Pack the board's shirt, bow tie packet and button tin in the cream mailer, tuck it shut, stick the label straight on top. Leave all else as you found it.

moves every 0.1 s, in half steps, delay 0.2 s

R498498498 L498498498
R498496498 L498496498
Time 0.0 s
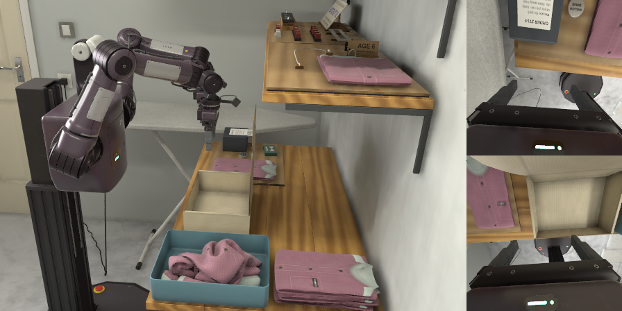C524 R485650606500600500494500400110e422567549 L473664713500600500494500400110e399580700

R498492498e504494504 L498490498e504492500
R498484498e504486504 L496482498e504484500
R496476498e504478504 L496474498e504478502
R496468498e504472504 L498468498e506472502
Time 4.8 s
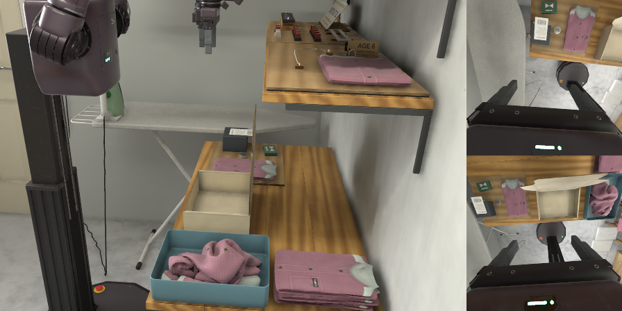C524 R486569605500600500493500400110e421486549 L474583713500600500493500400110e400500700

B509521455
B507516465
B503508483
hold
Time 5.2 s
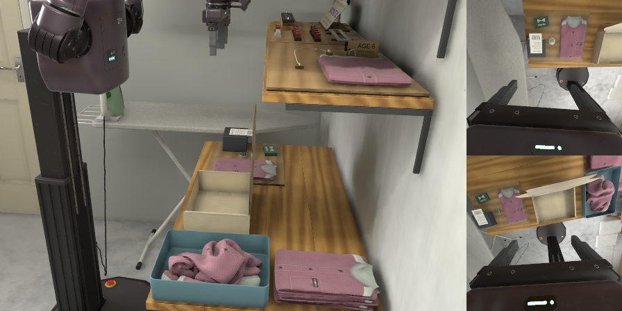C524 R492570599499600500480499402110e420486552 L495584708499600499480499402110e417500704

hold
hold
hold
hold
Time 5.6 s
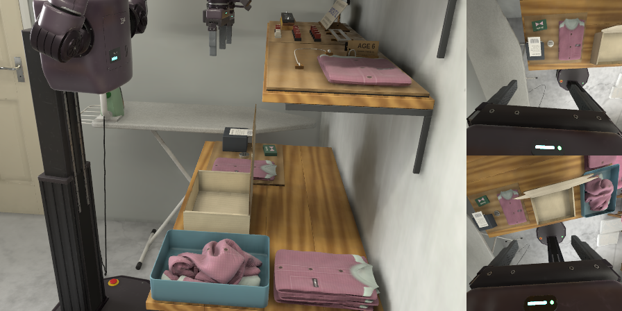C524 R491569597500600500478500402110e419486551 L496583705500600500478500402110e420500704

hold
hold
hold
hold
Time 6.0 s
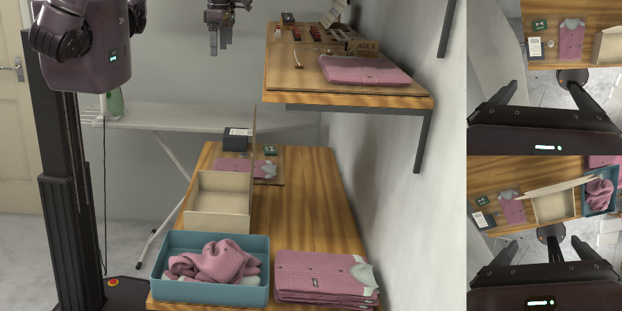C524 R492570598499600500478499402110e420486552 L497584707499600499478499402110e421500704

R485504490498508504482 L494514497500500498482
R484516486495520511465 L500540502500498496464
R482530480492534521500 L507574507499498492500
R475540473489544529460 L509598511499498490461
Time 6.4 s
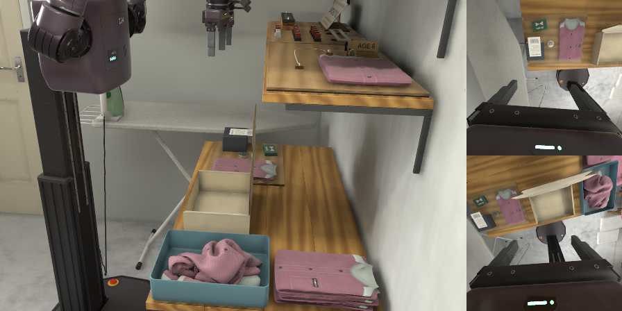C524 R490570597497600499474498404110e420486552 L496586706500600499478500402110e421500705

R468544467488552532462 L511614509499496488500
R462546464486556532460 L512618503498496486500e516558534
R457544463486556534500 L515618492498496486500
R459542462488556534480 L520616484498496486500
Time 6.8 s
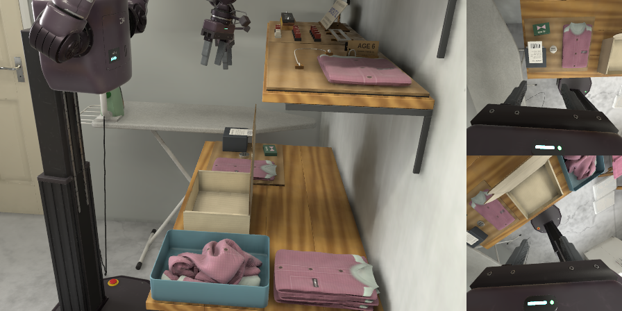C524 R485579591475597495444481419059e427491552 L499609709508600498481500402070e422512714

R464542464488558534500 L530614478498496486500
R466544468486556534500 L535610474498496486500
R473538473488550532500 L541596469498496486500
R477530476489546527500 L542582465500496486500
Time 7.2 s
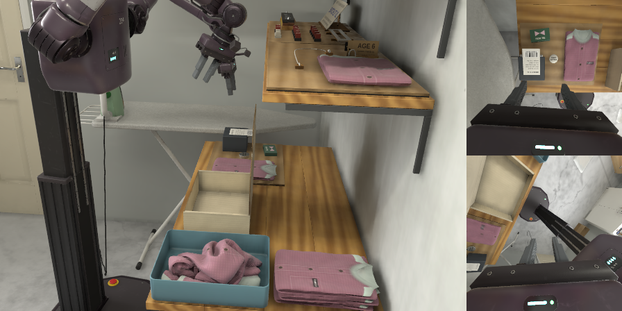C524 R477589584450586503423457453031e437498545 L505635705518598497484500401070e428527720

R477526476489544525500 L540574465500496486500
R477526476489544527500 L540570461499496488500e495668493
R479526476491544527500 L543568451499496488500
R481528474489548529500 L557566435499496488500
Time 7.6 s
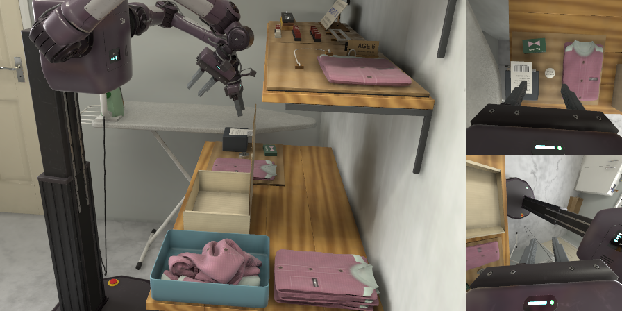C524 R473596579435574516424437485031e445507536 L516654698527596497487501401070e431555724

R482532470488554532500 L568566426499496488500
R484534470486556534500 L573562419498496486500
R484534470486556534500 L573558419498498486500
R485532472488556534500 L568550424499498488500
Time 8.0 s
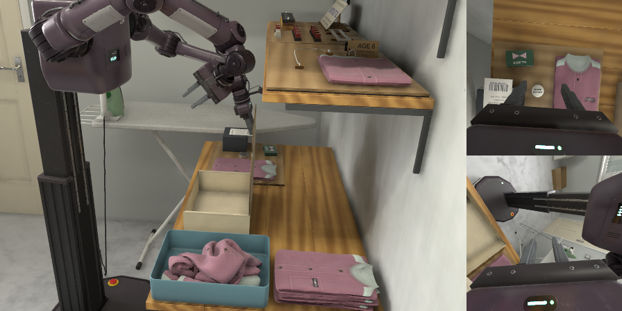C524 R470603573430561537442421519031e449519521 L529670684535594496490500401070e435584715

R485530474488556534500e475594408 L562542430501498490500
R491528473486556534500 L559534435
R497528472486556534500 L555526437
R499526472486556534500 L551520440
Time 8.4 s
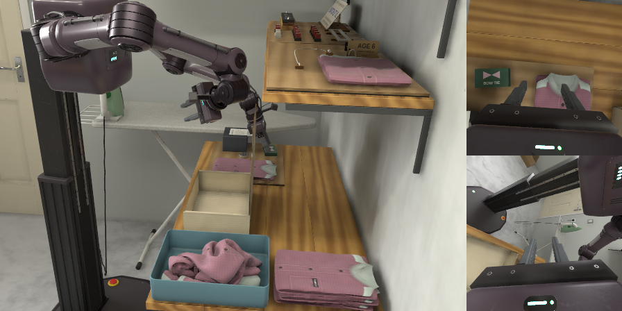C524 R467610567437548561479414545031e446538499 L544681667542591497491501400070e444598700

R501526470486556534500 L546518446
R500526468488558532500 L534514460
R500528468488558534500 L521508473
R502528470486556534500 L507502487
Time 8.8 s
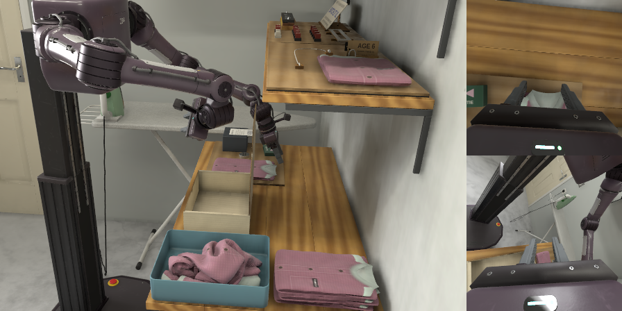C524 R468617560456541580523419555031e431555482 L556687655542591497491501400070e455602685

R504526469486556534500 L500498498
R508524467486558534500
R512522466486558534500
R516522464488556534500
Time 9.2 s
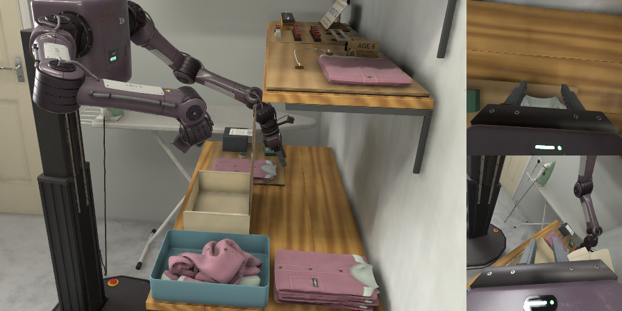C524 R469623553483543589564436543031e412564473 L558688652542591497491501400070e458603681

R518522462488556534500
R516522462486558534500
R513520460486558534500
R513520460488558534500
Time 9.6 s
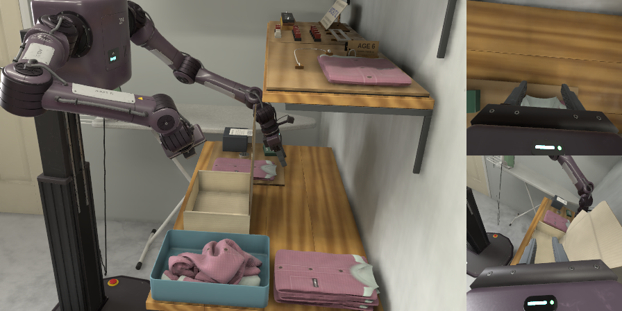C524 R473628544509551586590460514031e396565469 L558688652542591497491501400070e458602680

R513522460488556536500
R513522458486556536500
R513524456486556534500
R516522450489548527500
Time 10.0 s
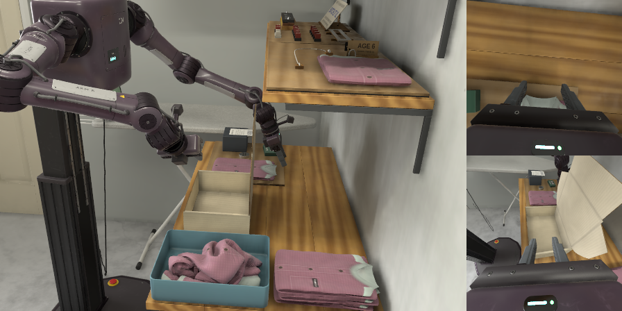C524 R477633535529564571596485475031e387562468 L558687652542591497491501400070e458602680

R520520445490536521500
R527518438493520513500
R531516438498508504500e526504501
R524512451 L498498500
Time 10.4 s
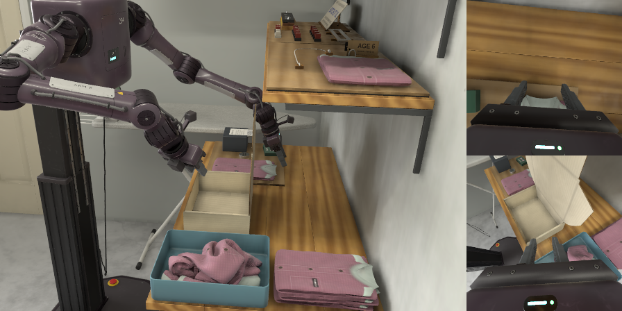C524 R481638523536576555584499446031e386562467 L558688652542591497491501400070e458602680

R516506468498500500500
R504502485
R500498496
hold
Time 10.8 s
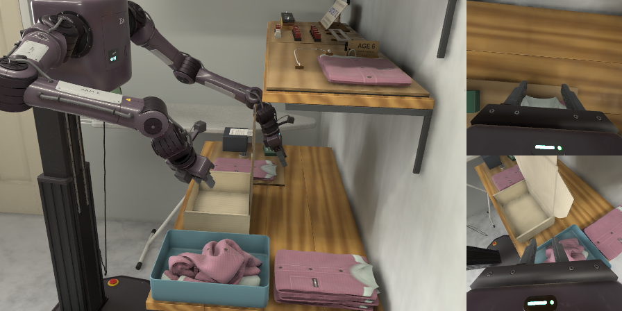C524 R487641513536576554583500445031e390562468 L558688652542591497491501400070e458602680

hold
hold
hold
hold
R496498502 L496496502
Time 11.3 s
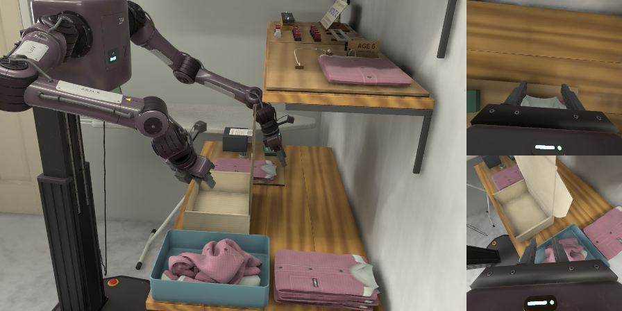C524 R487641513536577553583500445031e390562468 L558688652542591497491501400070e458602680

hold
hold
hold
L498508502498498500500
L500518504
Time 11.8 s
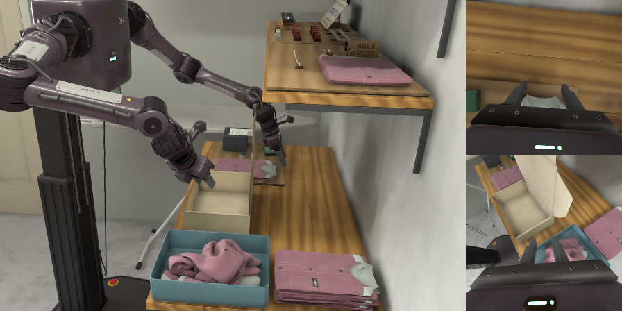C524 R487641513536577553583500445031e390562468 L558687652542591497491501400070e458602681

L499528506
R498498502 L496536504500498500500
L487536506
L474528505
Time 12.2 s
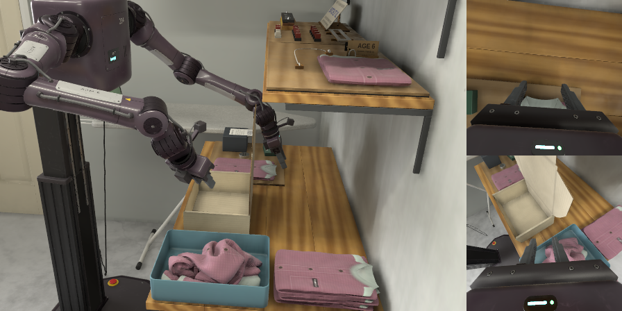C524 R487641513536577553583500445031e390562468 L558691653542591497492500400070e459603679

L457516507
L444504506
L434502508
L430502506e457502547
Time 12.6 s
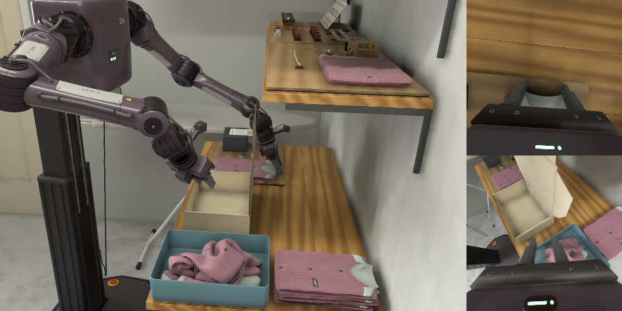C524 R487641513536577553583500445031e390562468 L553698654542591497493500400070e455605680

L430500506
L432500506500502500500
L436500505
L442502505
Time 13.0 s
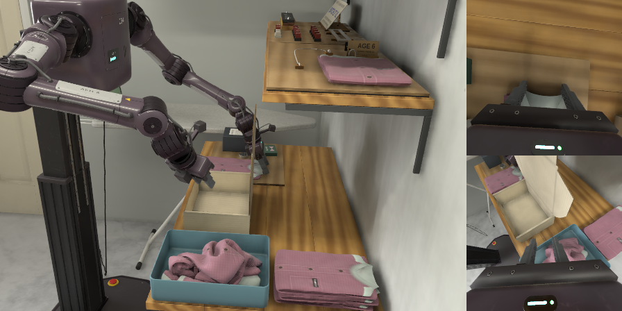C524 R487641513536577553583500445031e390563468 L539698655542591497493500400070e445606691

L456502503
L470502503
L482502502
hold
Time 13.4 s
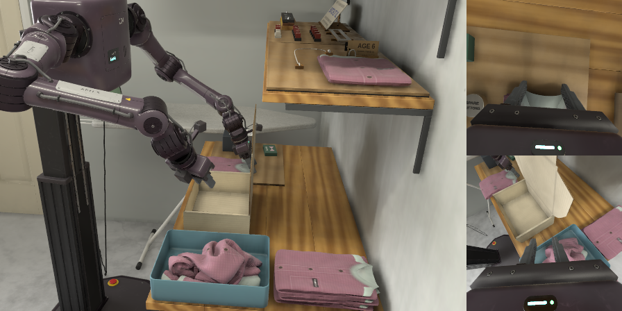C524 R487641513536577553583500445031e390563468 L527698656543590497493500400070e437605698

hold
hold
L500488502
L500474502500500500500
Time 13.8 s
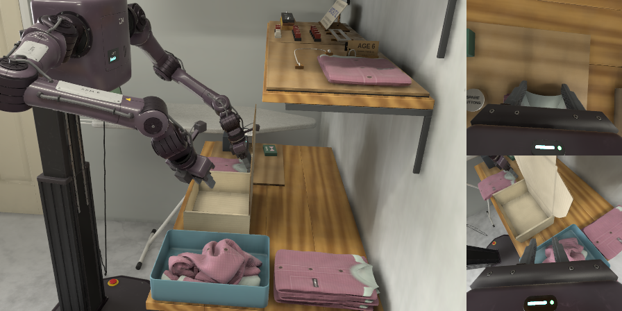C524 R487641513536577553583500445031e390563468 L526698656543590497493500400070e436605699

L494456503496494496500
L474450503489490493497
L445454508480480484500
L417468510473472479500e433448564
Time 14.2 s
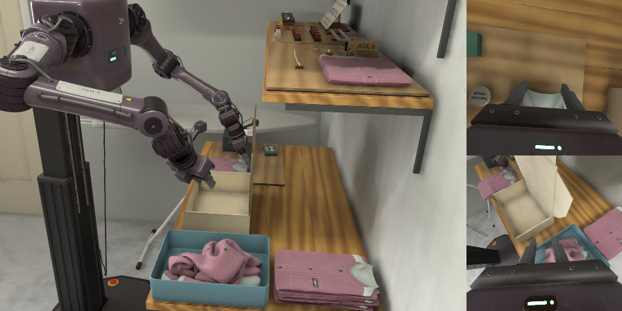C524 R487641513536577553583500445031e390563468 L523690656545589495496496400070e432602704

L416478508476472481500
L430486508480476484500
L440490507480480484500
L440492507482482486500
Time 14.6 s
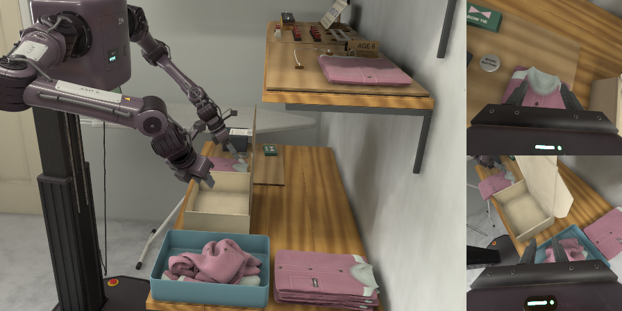C524 R486640514536577553583500445031e390563468 L508685658556582491513480403067e422593714

L439492509482480486500
L439492509482480486500
L439492509482480486500
L435492510480478484500
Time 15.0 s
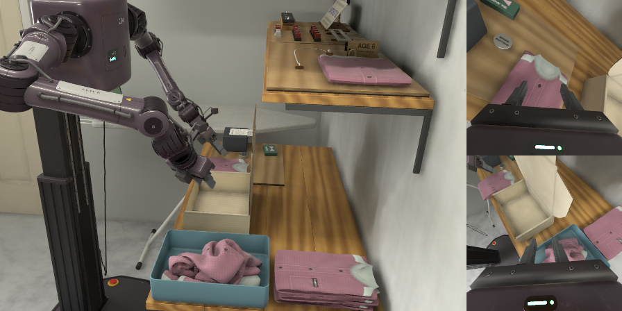C524 R487641513536577553583500445031e390563468 L495683659566574489524465409067e414587719

L417490510473472479500
L399490512465466474500e428516484
L401498512457466473500e423522475
L416510508452470471500
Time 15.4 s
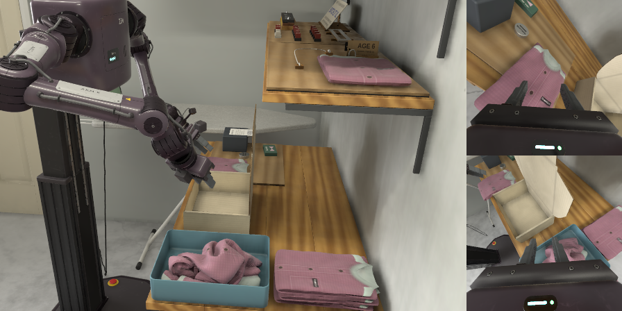C524 R487641513536577553583500445031e390563468 L479681661577563490535446424067e403586719

L428520504448474472500
L438524501444476472500
L442528501444478470500
L446530500448480470500
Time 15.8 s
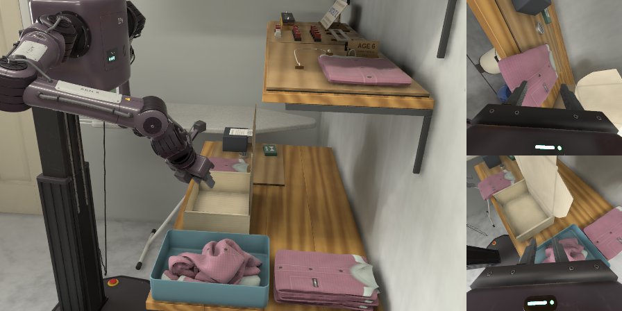C524 R487641513536577553583500445031e391563468 L461683663591541489533416458067e387592711

L460530499463488474500
L478530499479494478500
L490530499486496482500
L492530501488496481500
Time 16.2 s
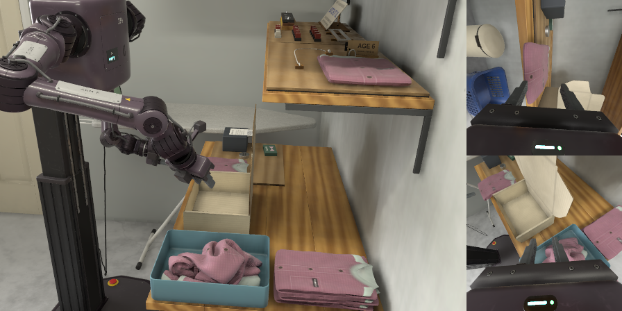C524 R486641513536577553583500445031e391563468 L451691662598516491515401493067e374607687

L496534502492498481500e515554389
L496536500496498482500e531550386
L492522497e528530428
L494508497498500498500e511508477
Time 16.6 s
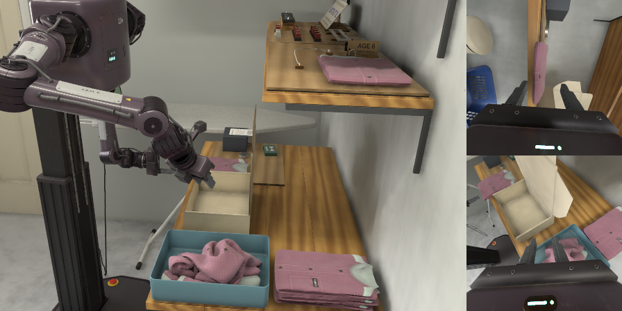C524 R487641513536577553583500445031e391563468 L450698662600501492501400500067e377619664

hold
hold
hold
hold
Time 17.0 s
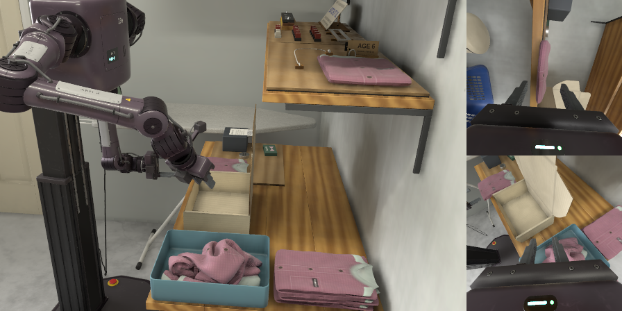C524 R487641513536577553583500445031e391563468 L449699661600500493500400501067e379620661

L500500502
L500502504
hold
hold
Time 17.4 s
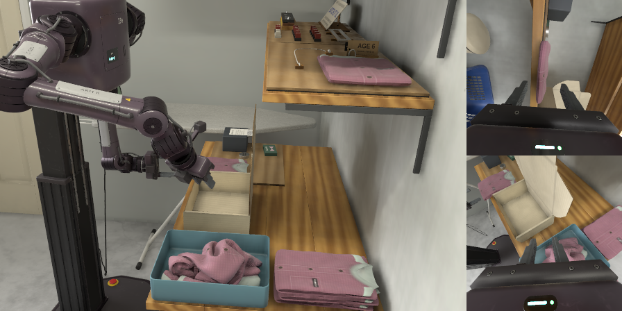C524 R487641513536577553583500445031e391563468 L449699662600500492500400500067e379620661

hold
hold
L506498501
L516498502500502500500
L530500502e502498520
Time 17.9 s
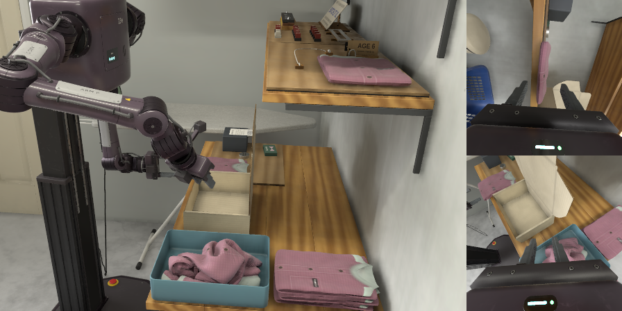C524 R487641513536577553583500445031e391563468 L450699662600500492500400501067e379620661

L542500501500502500500
L547498503500504500500
L545498503500504500500
L532498502
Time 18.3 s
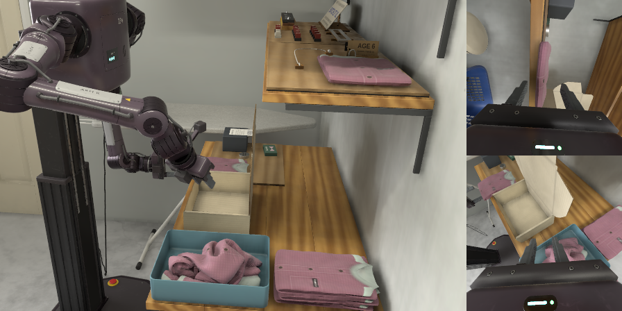C524 R487641513536577553583500445031e391563468 L457699662600500491500400500067e380620665

L520500502500502500500
hold
L502500502
L498500500500500500460
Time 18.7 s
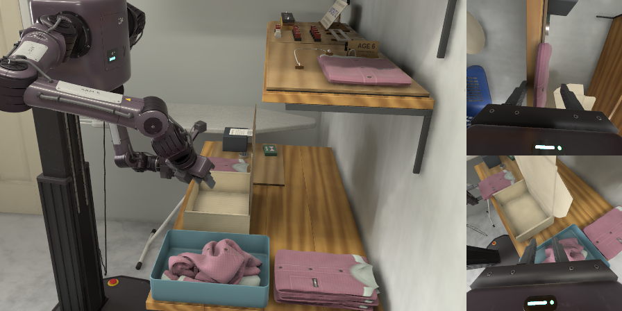C524 R487641513536577553583500445031e391563468 L464699662599500489500400500067e383621668

L498500502500500500460
L498500502500500500460
hold
L498498502500500500460
L498498502500500500460
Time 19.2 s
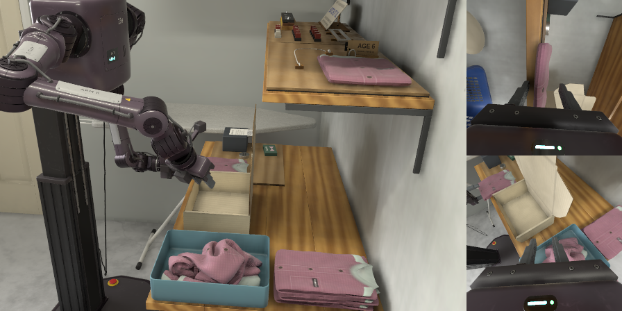C524 R487641513536577553583500445031e391563468 L464699662599500489500400500046e383621668

L498500502500500500468
hold
hold
hold
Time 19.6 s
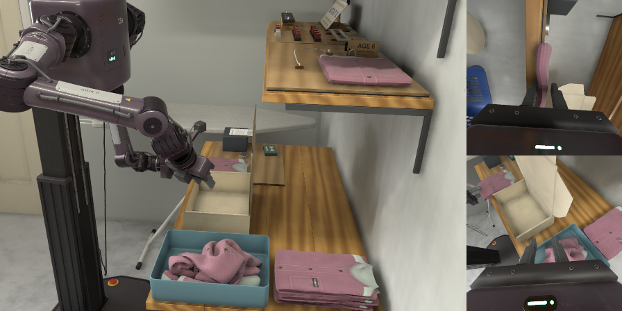C524 R487641513536577553583500445031e391563468 L464699662599500489500400500021e383620669

hold
hold
L500492502
L500480502
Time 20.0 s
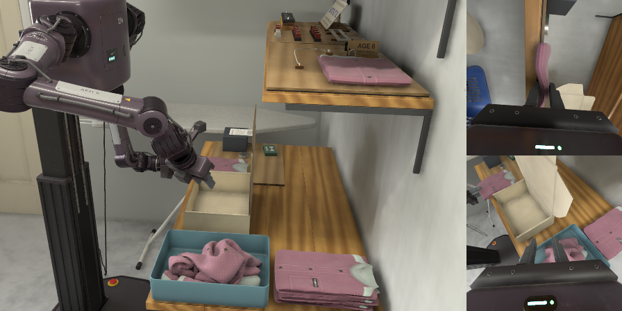C524 R487641513536577553583500445031e391563468 L464698662599499489499400500019e383621668

L502460504500502498500
L508442503499506492500
L522426501496512486500
L536416502494518481500e513478559
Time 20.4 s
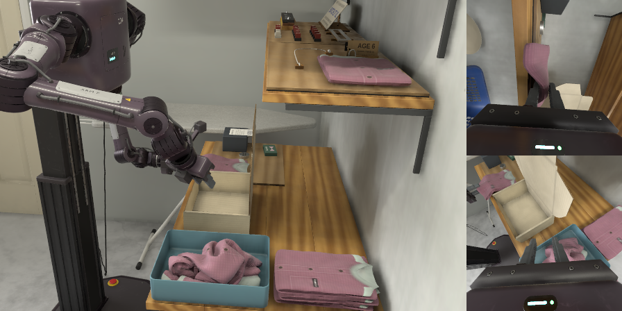C524 R487641513536577553583500445031e391563468 L465692662599499488499400500019e380617674

L545414505493524477500
L551414504493530473500
L551416502491536475500
L546422501490542479500
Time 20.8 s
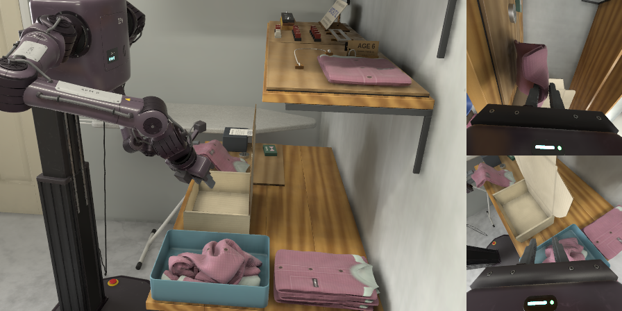C524 R487641513536577553583500445031e391563468 L475672662594481470482402506019e383611690

L540428499490546483500
L540430499490546485500
L538432496492548487500e542486531
L535436490493548489500e541486527
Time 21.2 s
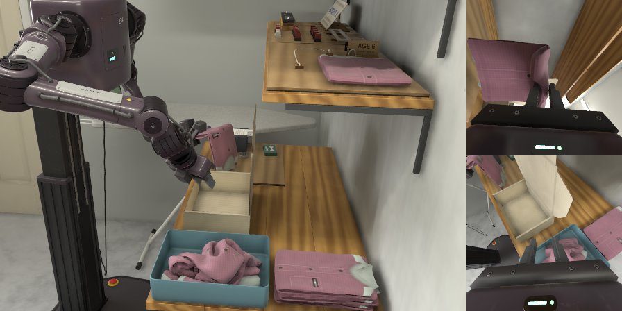C524 R487641513536577553583500445031e391563468 L484657662578468447474405519019e391608698

L532440478497548492500e553476536
L528444465504548498500e564464545
L523452451510548503500e576450548
L519456441515548504500e586442544
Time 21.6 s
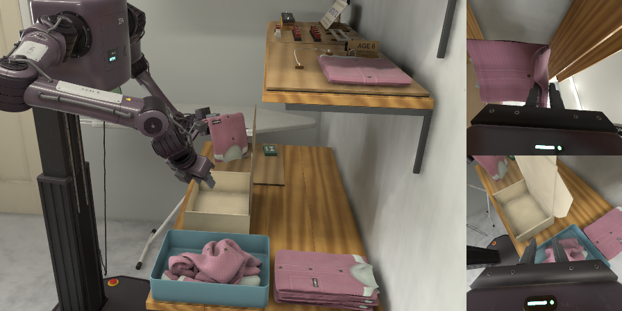C524 R487641513536577553583500445031e390563468 L492644658551461423478408532019e401604705

L519458435519548506500e589438536
L516462432521544506500e590438526
L511468424525536505500
L506474415529528503500
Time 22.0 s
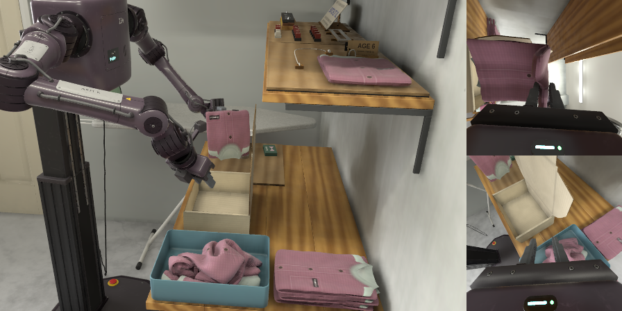C524 R487641514536577553583500445031e390563468 L497634645521473406493404526019e418592715

L501480405532522502500
L498484400536516500500
L496486396536514500500
L494486396534512500500
